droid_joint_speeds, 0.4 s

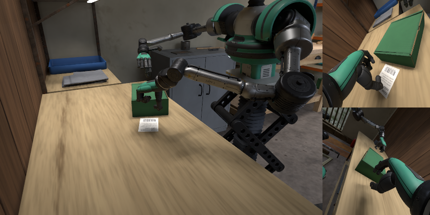R joints 70 65 -76 85 143 -65 -88, 495 -221 940, 3 41 -91, 6 91 41, 32, tips 15 23 124, 23 70 125, 6 70 125, -10 40 66, -21 39 60. L joints 37 49 -33 102 74 -55 -19, 545 163 916, 11 -18 -98, -66 72 -21, 28, tips 16 -17 106, 16 -76 108, 6 -44 75, -10 -40 66, -22 -39 60. Torso joints 276. Base. Camera 642 912 1241, -18 -90 -40, -98 20 -1

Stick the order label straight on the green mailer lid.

[-0.24, -0.35, 0.06, -0.40, 0.08, 0.02, -0.30, 0.67, 0.000, 0.000, 0.000, 0.000, 0.000, 0.000, 0.000, 0.000, 0.000, 0.000, 0.000, 0.000, 0.000, 0.000, 0.000, -0.04, -0.18, 0.13, -0.27, 0.67, -0.07, -1.03, 0.71, 0.000, 0.000, 0.000, 0.000, 0.000, 0.000, 0.000, 0.000, 0.000, 0.000, 0.000, 0.000, 0.000, 0.000, 0.000, 0.000, 0.000, 0.000, 0.000]
